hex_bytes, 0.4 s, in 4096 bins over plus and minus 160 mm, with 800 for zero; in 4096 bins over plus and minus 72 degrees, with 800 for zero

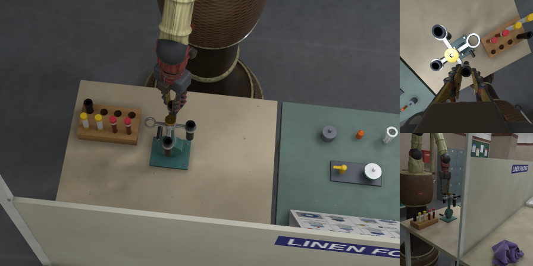R -12 1677 895, 0 100 -1, -81 1 58, 26. Camera 1908, 4 90 43, 100 -4 0

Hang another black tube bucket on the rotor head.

7FC805808800800800B01
